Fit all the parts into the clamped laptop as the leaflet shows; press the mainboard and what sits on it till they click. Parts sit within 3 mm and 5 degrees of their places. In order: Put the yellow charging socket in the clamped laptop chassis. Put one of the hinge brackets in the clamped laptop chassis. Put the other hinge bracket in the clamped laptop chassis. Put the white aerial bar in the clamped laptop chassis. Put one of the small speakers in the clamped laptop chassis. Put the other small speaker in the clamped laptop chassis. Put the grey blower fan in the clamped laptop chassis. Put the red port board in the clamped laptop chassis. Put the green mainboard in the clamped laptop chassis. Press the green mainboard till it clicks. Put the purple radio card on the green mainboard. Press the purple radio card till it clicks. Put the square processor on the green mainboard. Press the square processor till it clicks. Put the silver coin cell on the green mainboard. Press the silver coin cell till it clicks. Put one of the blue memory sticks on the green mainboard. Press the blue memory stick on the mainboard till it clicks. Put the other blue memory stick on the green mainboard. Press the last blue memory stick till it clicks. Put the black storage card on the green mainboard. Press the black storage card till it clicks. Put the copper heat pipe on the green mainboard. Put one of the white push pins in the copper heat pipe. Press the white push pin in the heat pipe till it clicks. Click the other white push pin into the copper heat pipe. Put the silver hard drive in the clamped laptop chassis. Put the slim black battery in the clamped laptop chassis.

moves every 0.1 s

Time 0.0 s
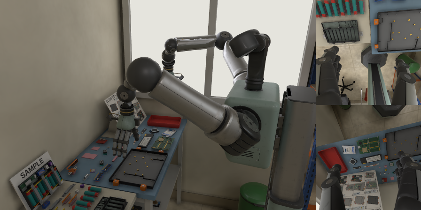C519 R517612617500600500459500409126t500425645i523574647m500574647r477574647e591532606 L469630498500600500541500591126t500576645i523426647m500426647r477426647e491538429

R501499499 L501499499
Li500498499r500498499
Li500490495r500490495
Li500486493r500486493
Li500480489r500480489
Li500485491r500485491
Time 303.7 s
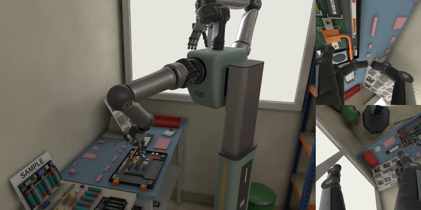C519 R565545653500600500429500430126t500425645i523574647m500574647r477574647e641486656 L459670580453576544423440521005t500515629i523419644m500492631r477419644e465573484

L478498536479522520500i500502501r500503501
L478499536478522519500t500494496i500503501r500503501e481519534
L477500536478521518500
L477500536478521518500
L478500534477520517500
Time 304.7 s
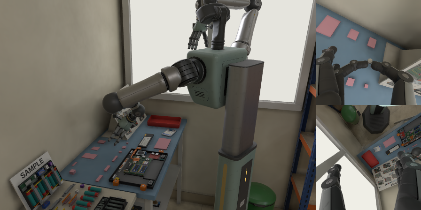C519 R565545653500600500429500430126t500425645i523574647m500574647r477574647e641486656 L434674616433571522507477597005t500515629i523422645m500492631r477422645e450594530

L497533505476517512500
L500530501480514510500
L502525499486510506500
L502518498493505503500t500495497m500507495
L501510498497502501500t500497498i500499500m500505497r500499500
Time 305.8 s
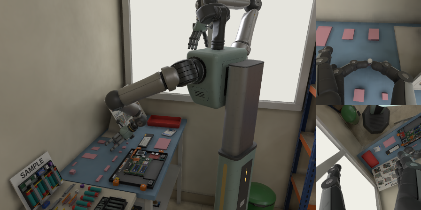C519 R566545653500600500429499430126t500425645i523574647m500574647r477574647e642486656 L434688616428568516527506596005t500515629i523415642m500492631r477416642e451596545

L500502499
L500504499500499501500
L500505499i500499499
L501504499500500500500
L501503500
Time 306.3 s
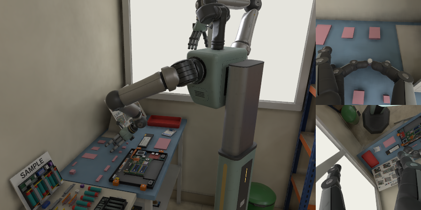C519 R566545653500600500429499430126t500425645i523574647m500574647r477574647e641486656 L433690616428567515526507596005t500515629i523414641m500492631r477414641e451597546

Lt500496498i500502501m500506496r500501500
Li500504502m500507496r500503501
L501501499t500495497i500505503m500508495r500505502
Lt500494497i500505503m500509494r500507504
Li500505502m500510494r500506503
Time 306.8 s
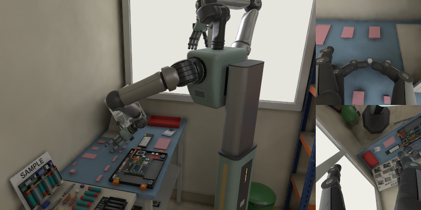C519 R566545653500600500429499430126t500425645i523574647m500574647r477574647e641486656 L433690616428567515526508596005t500515629i523418643m500492631r477414641e451597547

Lt500496498i500502501m500506496r500504502
Lt500499500i500498499m500501500r500501500
Lt500501500i500496498m500499500r500499500
hold
Lt500502500m500498500
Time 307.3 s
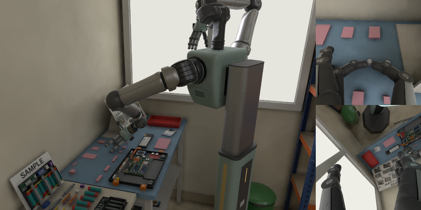C519 R566545653500600500429499430126t500425645i523574647m500574647r477574647e641486656 L433690616428567515526508596006t500516629i523417643m500491631r477413640e451597547

Lt500502500m500498500
Lt500505500m500495500r500500499
Lt500506500i500491495m500491500r500493495
Lt500504500i500487492r500490493
Lt500501500i500487491m500495499r500490493
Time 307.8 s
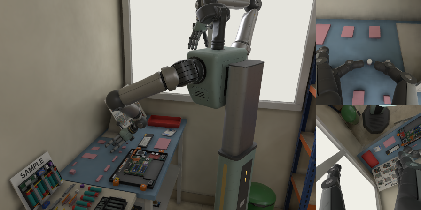C519 R566545653500600500429499430126t500425645i523574647m500574647r477574647e641486656 L433691616428568515527507596019t500521629i523409639m500483631r477407637e451597547

Lt500499500i500490492r500488490
Li500493494r500492494
L501498500i500495496r500496497
L501496500
L501493500
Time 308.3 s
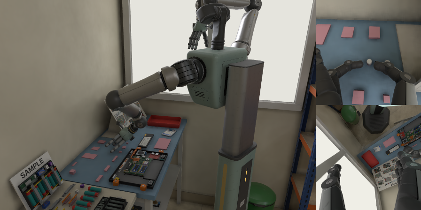C519 R566545653500600500429499430126t500425645i523574647m500574647r477574647e642486656 L433690616428568515527507596021t500520629i523398629m500482630r477397629e451597546

L501490499
L501489499
hold
hold
hold
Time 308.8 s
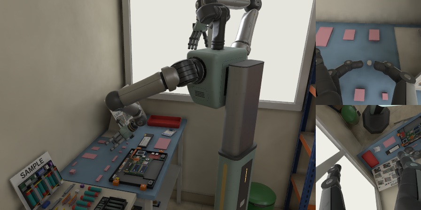C519 R566545653500600500429499430126t500425645i523574647m500574647r477574647e642486656 L433687616428568515526506596020t500520629i523398629m500482630r477398629e451597545

L500492500503497498500
L500485500506493494500
L500486499511487490500
L500491499515481487500e503507489
L500493500516478485500
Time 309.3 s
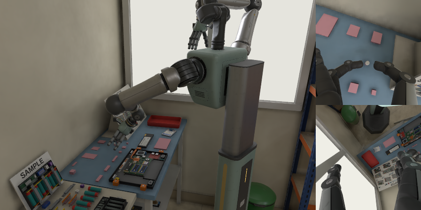C519 R566545653500600500429499430126t500425645i523574647m500574647r477574647e642486656 L433682616436576514504485599020t500520629i523398629m500482630r477398629e452599539

L499493500515478484500
L499493500514477485500
L500493501513476485500
L501495502512475485500
L501498501511475486500e498497506
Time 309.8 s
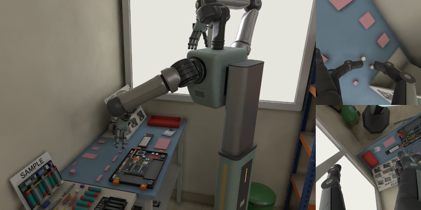C519 R565545653500600500429499430126t500425645i523574647m500574647r477574647e641486656 L433680617455589510454467583020t500520629i523398629m500482630r477398629e453602537

L501502501509475486500e494488509
L500503500508474486500e493485509
L500503501508473486500e494486507
L500504500507473486500e496490508
L499504499505473487500e496490509
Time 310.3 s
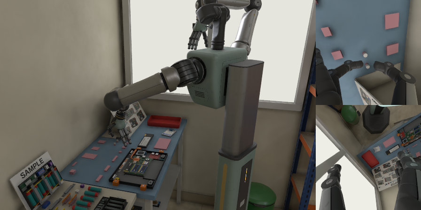C519 R565545653500600500429499430126t500425645i523574647m500574647r477574647e641486656 L433682617475596507414474545020t500520629i523398629m500482630r477398629e450595541

L500505499504472487500e497491511
L500504500503471487500e497489512
L500504500502472487500e498492513
L499504500500473488500e498492515
L499505499499473488500e500496515
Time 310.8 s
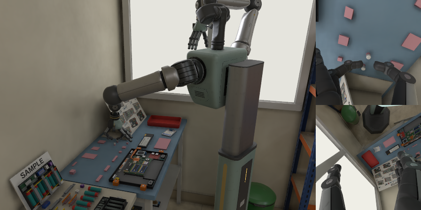C519 R565545653500600500429499430126t500425645i523574647m500574647r477574647e642486656 L433685617496600502400496493020t500520629i523398629m500482630r477398629e448590546

L500506500499478491500
L501509500499486494500
L501506499499493497500
hold
hold
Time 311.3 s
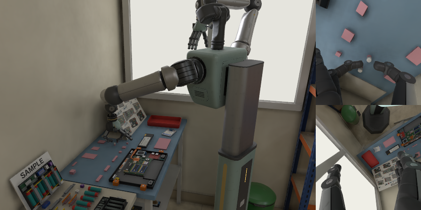C519 R565545653500600500429500430126t500425645i523574647m500574647r477574647e642486656 L433688617504600501403504474020t500520629i523398630m500482630r477398629e449591550

hold
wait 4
L500503499500501501500
L500506499
L501507499
L501505500
